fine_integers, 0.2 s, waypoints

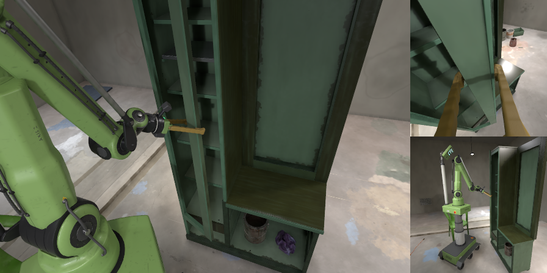R 338 -452 1077, 19 -86 -48, -98 -22 0, 68. Camera -437 -227 1639, 75 -25 -61, -38 -92 -9
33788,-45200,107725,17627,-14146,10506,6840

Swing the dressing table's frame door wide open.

32268,-37102,107621,15673,-15609,9361,4469
